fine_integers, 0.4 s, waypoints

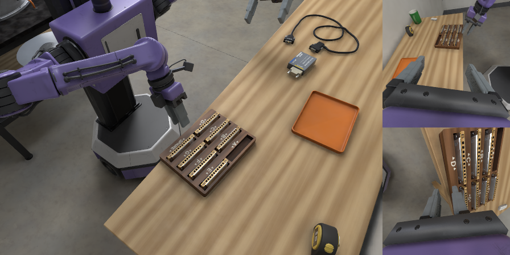R 500 -160 46, 42 -4 -91, 90 -11 42, 28. L 561 186 219, 18 -84 -51, -95 -1 -31, 94. Camera 817 -511 638, -37 47 -80, 81 59 -3
49971,-16047,4573,20842,18559,4137,2775,56121,18605,21863,15448,-18211,11955,9400

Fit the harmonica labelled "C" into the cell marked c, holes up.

49878,-16096,3886,20857,18575,4095,2775,56104,18610,21880,15451,-18214,11959,9400
